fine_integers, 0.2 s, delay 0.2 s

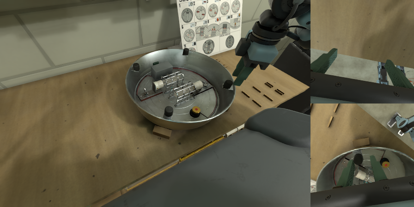R 367 -411 144, 1 0 -100, -73 68 -1, 36. L 342 412 149, 0 -1 -100, 0 -100 1, 110. Base. Head -26 52. Camera 193 -32 414, 56 -27 -78, -43 -90 0
36663,-41060,14437,-12522,28689,-37,3587,34249,41201,14894,31308,17,-16,11000,0,0,0,-4489,9021

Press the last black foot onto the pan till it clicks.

34791,-40845,15166,-12524,28714,-167,3587,34220,41182,14903,31309,17,-12,11000,-5,-1,0,-4473,9016
